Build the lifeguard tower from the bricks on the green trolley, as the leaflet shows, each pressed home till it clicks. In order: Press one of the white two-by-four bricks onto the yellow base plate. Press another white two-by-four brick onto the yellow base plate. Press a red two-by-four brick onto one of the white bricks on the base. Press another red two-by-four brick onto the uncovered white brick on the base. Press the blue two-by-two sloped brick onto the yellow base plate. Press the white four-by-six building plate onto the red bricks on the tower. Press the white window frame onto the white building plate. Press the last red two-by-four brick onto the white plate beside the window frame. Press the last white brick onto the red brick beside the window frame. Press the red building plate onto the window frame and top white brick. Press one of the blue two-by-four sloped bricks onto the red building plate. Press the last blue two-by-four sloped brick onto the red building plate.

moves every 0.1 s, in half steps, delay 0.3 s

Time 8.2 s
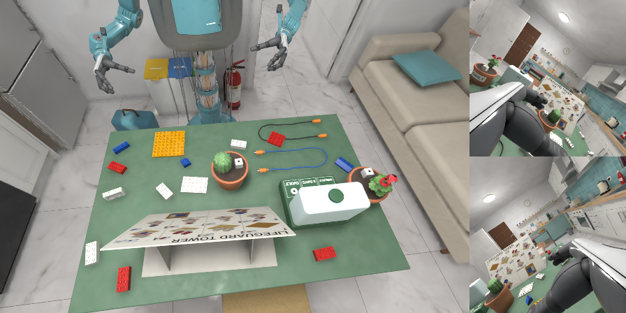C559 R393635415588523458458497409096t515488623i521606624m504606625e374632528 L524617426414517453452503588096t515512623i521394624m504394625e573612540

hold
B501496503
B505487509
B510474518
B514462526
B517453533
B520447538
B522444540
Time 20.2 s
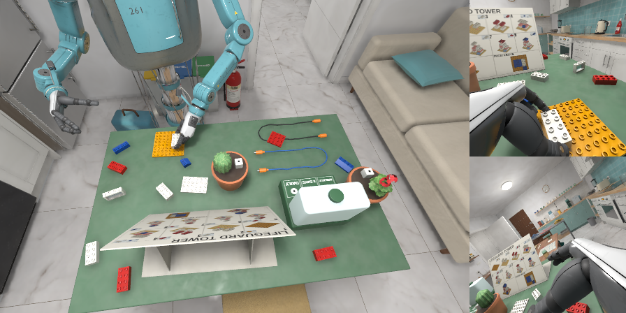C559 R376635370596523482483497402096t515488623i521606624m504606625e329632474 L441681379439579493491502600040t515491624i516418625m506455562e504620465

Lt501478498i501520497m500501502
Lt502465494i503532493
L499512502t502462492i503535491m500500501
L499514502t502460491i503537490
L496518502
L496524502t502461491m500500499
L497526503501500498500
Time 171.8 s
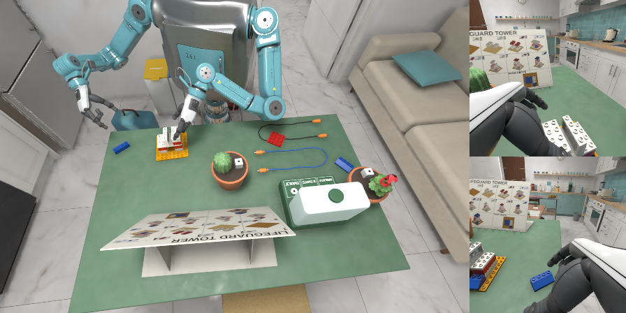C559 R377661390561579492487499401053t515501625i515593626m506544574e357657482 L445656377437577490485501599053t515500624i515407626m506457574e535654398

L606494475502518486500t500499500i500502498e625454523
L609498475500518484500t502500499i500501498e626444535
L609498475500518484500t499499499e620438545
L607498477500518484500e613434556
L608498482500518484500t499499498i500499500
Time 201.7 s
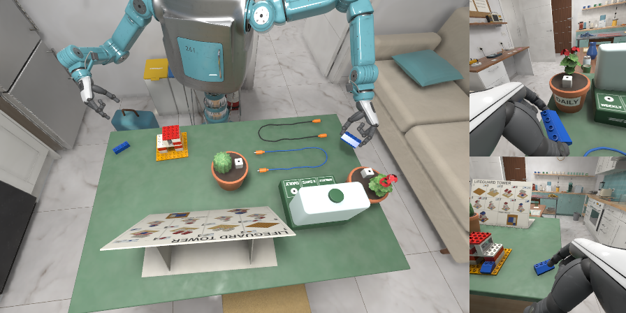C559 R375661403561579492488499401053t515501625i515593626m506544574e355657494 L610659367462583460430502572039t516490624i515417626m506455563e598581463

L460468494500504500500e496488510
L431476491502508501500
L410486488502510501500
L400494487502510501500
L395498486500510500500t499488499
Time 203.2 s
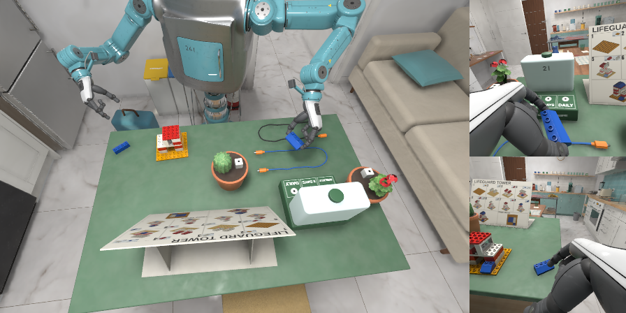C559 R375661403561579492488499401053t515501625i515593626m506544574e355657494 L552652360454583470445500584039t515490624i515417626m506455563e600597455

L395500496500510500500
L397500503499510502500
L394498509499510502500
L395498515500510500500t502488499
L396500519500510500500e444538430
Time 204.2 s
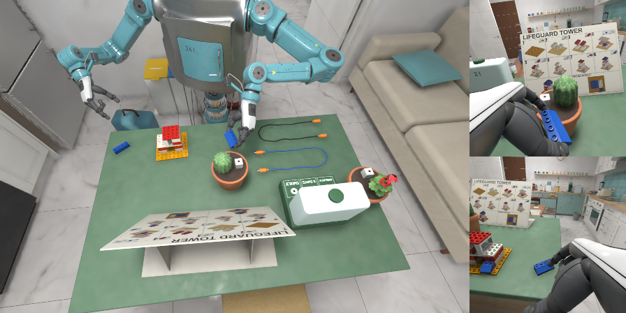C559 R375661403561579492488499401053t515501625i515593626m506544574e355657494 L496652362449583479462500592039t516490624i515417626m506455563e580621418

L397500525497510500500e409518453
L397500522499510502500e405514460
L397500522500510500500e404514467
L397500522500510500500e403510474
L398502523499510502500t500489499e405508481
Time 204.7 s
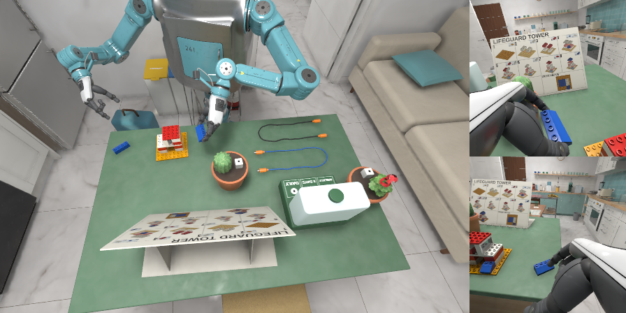C559 R375661403561579492488499401053t515501625i515593626m506544574e355657494 L468652368447583483471501596039t516490624i515417626m506455563e558628403

L411508521499510502500e417506489
L427512517500508500500
L454516510
L478520504499502502500
L493516502
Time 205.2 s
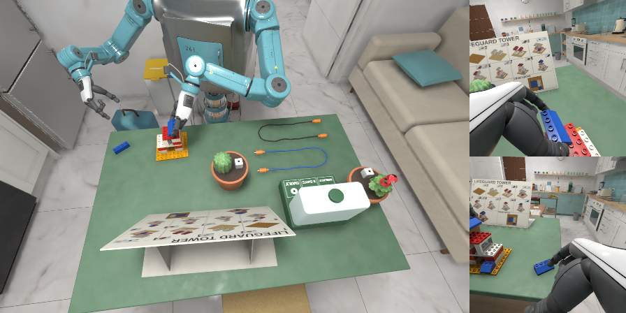C559 R375661403561579492488499401053t515501625i515593626m506544574e355657494 L442653374446583487480502598039t516491624i515417625m506455563e533631397

hold
hold
hold
L503502500500500497500
L504504498501500496500
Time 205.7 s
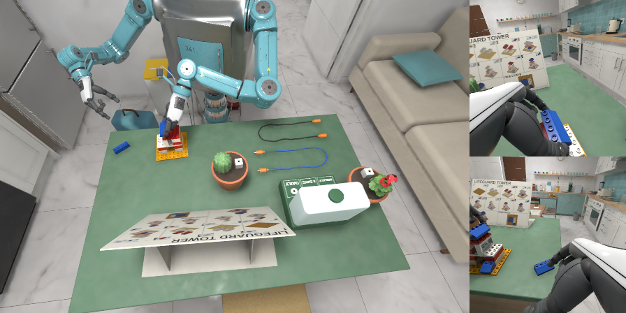C559 R375661403561579492488499401053t515501625i515593626m506544574e355657494 L435656376445583488482502598039t516491624i515417625m506455563e528633397

L503506497501500496500
L501506498
L502508501501500498500
L502510501
L501510498
L501510498
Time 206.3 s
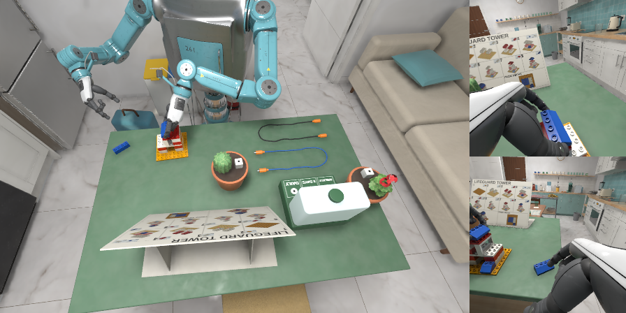C559 R375661403561579492488499401053t515501625i515593626m506544574e355657494 L436658375448584489482502598039t516491624i515417625m506455563e528633397

hold
L500508500
hold
hold
L500498500
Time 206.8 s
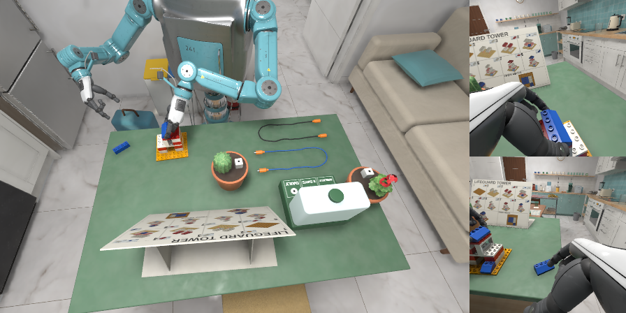C559 R375661403561579492488499401053t515501625i515593626m506544574e355657494 L436659375448584489482502598040t516491624i516418625m506455563e528634398

L500490500
L500490497
hold
L498504499
L498508499
L500510500
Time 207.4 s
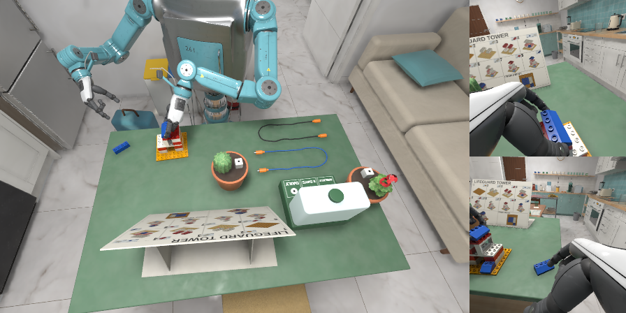C559 R375661403561579492488499401053t515501625i515593626m506544574e355657494 L436658375448585489482502598040t516491624i516418625m506455563e528633397

L502510501
hold
L500506500t499488500
hold
hold
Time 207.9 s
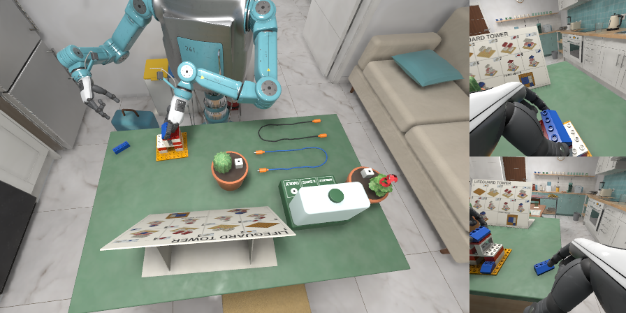C559 R375660403561579492488499401053t515501625i515593626m506544574e355657494 L436659375448584489482502598040t516491624i516418625m506455563e528634398

Lt499478498i501520498m500500501
L500508500t501466494i503532493
L498510499t501462492i503535491
L498514499t501461491i503537490m500500499e498498499
L497520500
L496524499
L498528499
L498530499
L501528498
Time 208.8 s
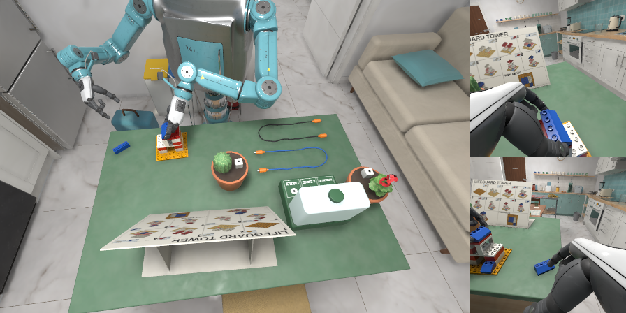C559 R375660403561579492488499401053t515501625i515593626m506544574e355657494 L436660375447584489482502598038t516490624i515418625m506455563e528634397

L504528501
L507530501
L510530501
L510530501
hold
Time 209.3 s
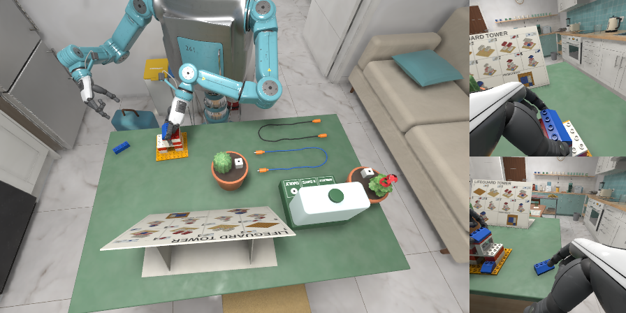C559 R375660403561579492488499401053t515501625i515593626m506544574e355657494 L436660375446584489483502598038t517490624i515418625m506455563e529635398

Lt500462491
hold
L507528501
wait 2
L503520500t498480498i501519498
L501514498t499500500i500501500
L498508499t500501500i500499500
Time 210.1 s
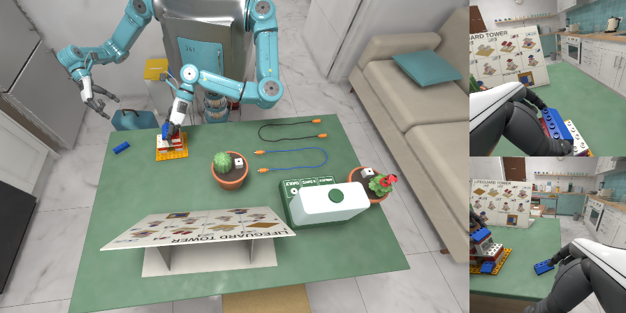C559 R375660403561579492488499401053t515501625i515593626m506544574e355657494 L437661375446583489483503599038t520490624i515418625m506455563e530635398

L496504499t500501500i500499500
L496496499t500501500i500498500
L497494500t500502500i500498500
L497490500t498508500i500491500m500501504
L500486500t497508500i500491500m500502507
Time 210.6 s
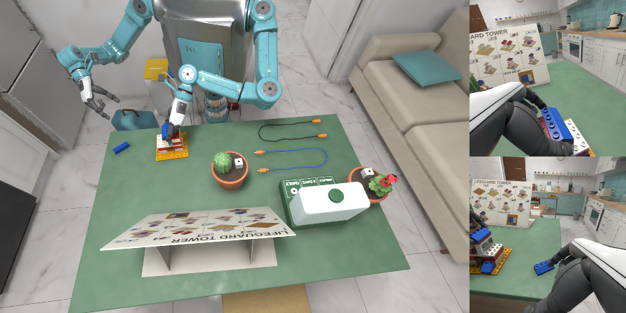C559 R375661403561579492488499401053t515501625i515593626m506544574e355657494 L436662375448585489482502598042t520493624i516416625m506455563e529635398

L500480500t496505500i500494500m500501509
L500472500
L500470500t498499500m500499505e495480493
L500476500e495480493
L500486500
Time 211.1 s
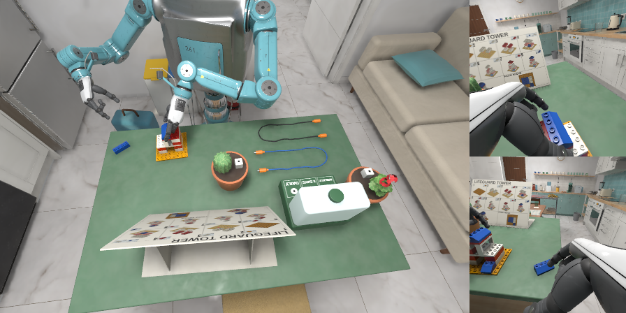C559 R375660403561579492488499401053t515501625i515593626m506544574e355657494 L436658375448585489482502598053t517500624i516407625m506457570e528634397

L500496500
hold
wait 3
L500502497
hold
hold
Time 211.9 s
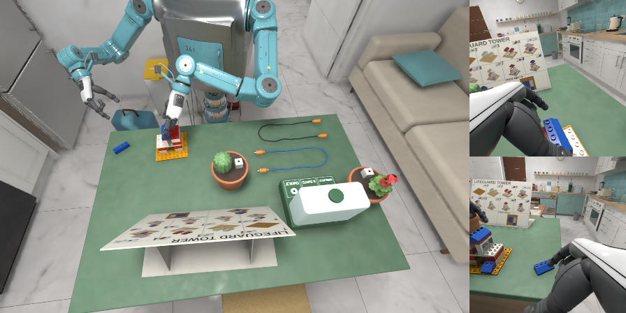C559 R375660403561579492488499401053t515501625i515593626m506544574e355657494 L436653375448585489482502598053t515499624i516407625m506456574e527630396

hold
B501498502
B503490510
B507479521
B510468531
B513459540
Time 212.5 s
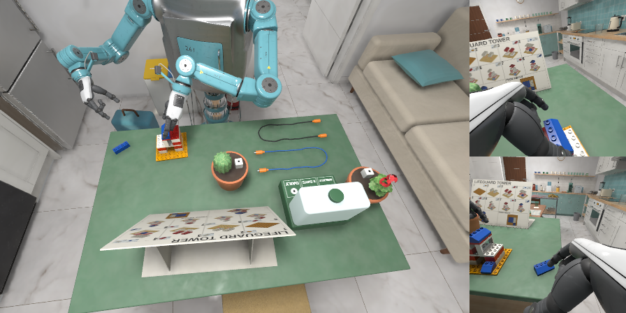C559 R375660402561579492488499401053t515501625i515593626m506544574e354657494 L436653374448585489481502598053t515499624i516407625m506456574e527630396

B516451548
B519446554
B521442557
B521440559
B521440560
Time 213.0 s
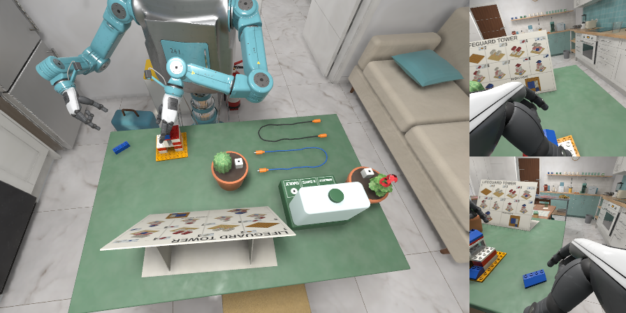C559 R368660387561579501503499400053t515501625i515593626m506544574e336657477 L432653368450585481467502594053t515499624i516407625m506456574e520630402

B521442558
B519446554
B517452549
B514459541
B510468532
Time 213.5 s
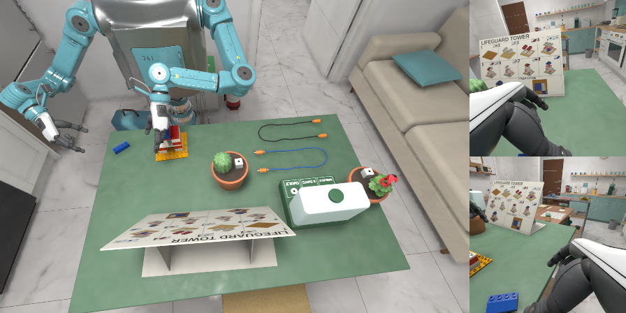C559 R360661360560579515525499403053t515501625i515593626m506544574e310657441 L427653357456585471447502585053t515499624i516407625m506456574e506630410

L502500501 B507478522
B504488512
B500494506
B497491509
B495480518
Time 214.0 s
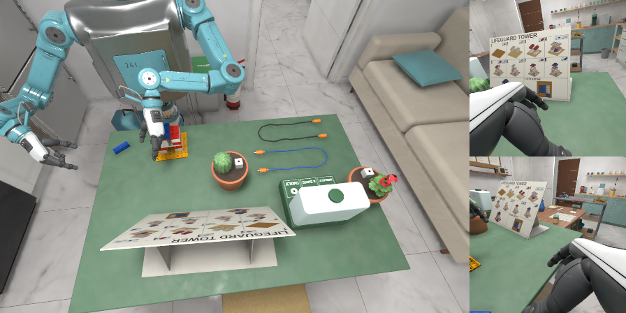C559 R359661345557579523538499407053t515501625i515593626m506544574e297657416 L426653350460585465436502577053t515499624i516407625m506456574e496630413

B494468529
B492457538
B491449545
B490443551
B490440555
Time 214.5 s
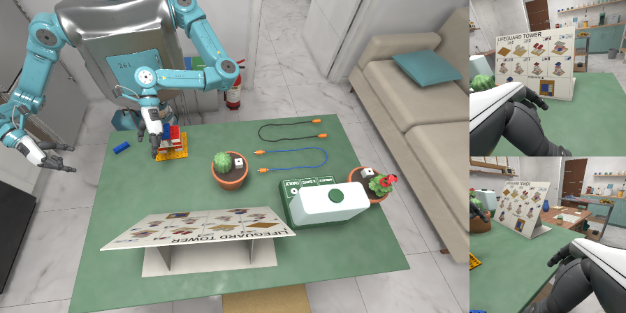C559 R358661341555579527544499410053t515501625i515593626m506544574e292657409 L424653351462585462431501572053t515499624i516407625m506456574e490630418

B489437557
B489437558
B490438557
B491442553
B491448548
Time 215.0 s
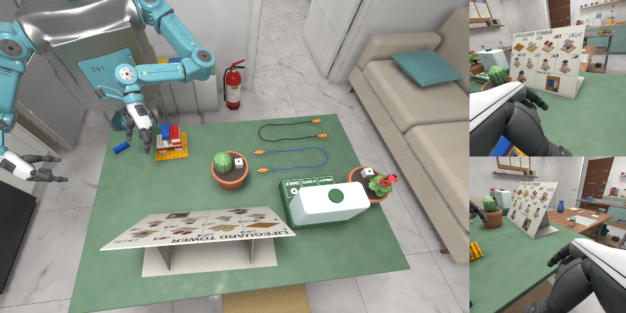C559 R353661331549579537562499421053t515501625i515593626m506544574e275657384 L415653354471585455418502557053t515499624i516407625m506456574e467630433

B492455541
B493463534
B494473525
B496484515
hold
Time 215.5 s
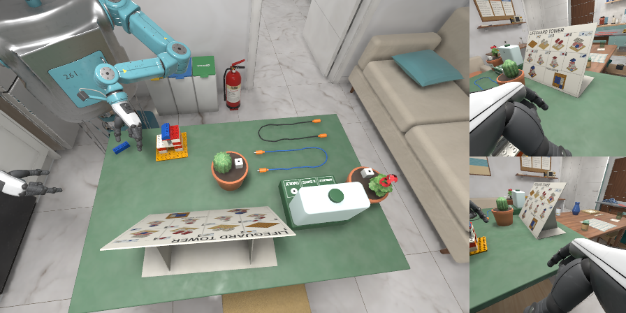C559 R350661320541579546575499434053t515501625i515593626m506544574e264657357 L408653355480585451409502540053t515499624i516407625m506456574e443630442

hold
hold
hold
hold
hold
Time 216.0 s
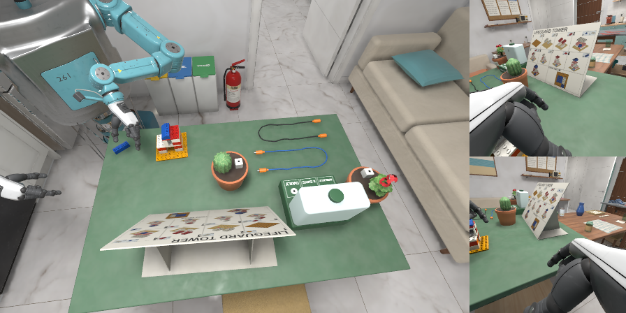C559 R350660319539579547578499437053t515501625i515593626m506544574e262657350 L406654355482585450407502537053t515499624i516407625m506456574e437630444

hold
R508502507500494500500t500499500i500501500 L510490516500504500500
R515504516500486500500 L520480535499508502500
R524506524500478500500 L532472554497512503500
R532510530500470500500 L541468569499516504500
R537512534499466502500 L547466583499520504500e545472616
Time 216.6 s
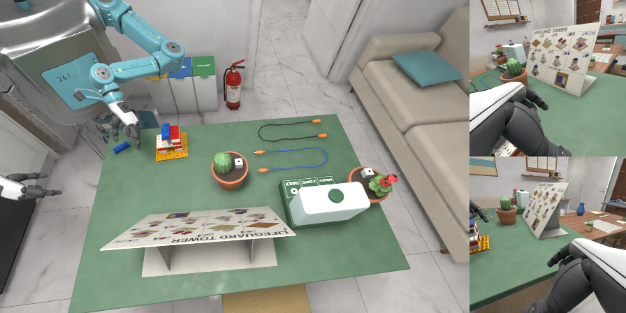C559 R351661319539579548579499438053t515501625i515593626m506544574e262657350 L407653356481585450407502538053t516499624i516407625m506456574e438630445

R540512537499464502500 L553470591497522503500e538468636
R540510540500464500500 L555478595497522503500e525468648
R538510538500464500500 L555488598497522503500
R538512538500464500500 L555494598497524503500
R540512540500464500500 L555502598497524503500
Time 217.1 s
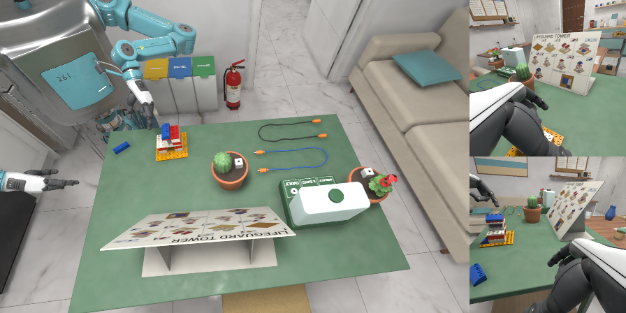C559 R358663327524579556592500461054t515500624i515594626m506544574e271657345 L418645376472583452414500551053t516499624i516407625m506456574e448625471

R540512540500464500500 L557508597497522503500
R540512540500464500500 L556514594497522503500
R540512540500464500500 L555524592497522503500
R540512540498464499500 L553532591497522503500
R540512540498464499500 L548536582497520503500
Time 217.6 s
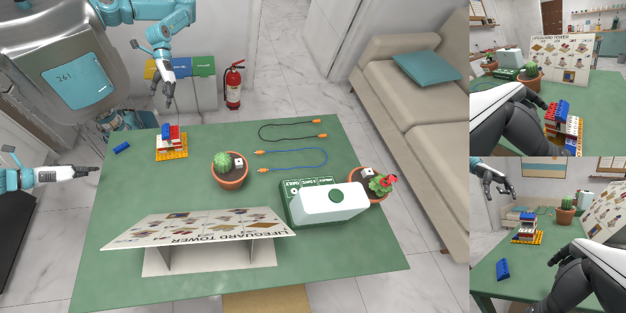C559 R368666338504579561600500494054t515500624i515594626m506544574e285657342 L432644402460581457427500568053t516499624i516407625m506456574e444615511

R540512540500464500500 L542536568499516502500
R540512540500464500500 L529530549499512502500
R540512540498464499500 L518520534499510502500
R538512541498464499500 L510512519
R538512541498464499500
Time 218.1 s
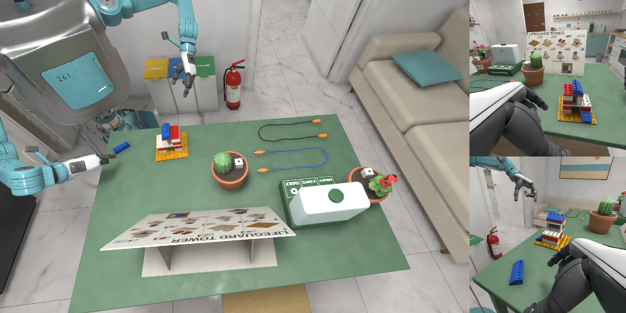C559 R378670349484579559596499527054t515500624i515594626m506544574e303655341 L445652424451579463440500580053t516499624i516407625m506456574e433604530

R537510537498468499500
R531508532498472499500
R522506524500480500500e537478506
R516506519500486500500e524480500
hold
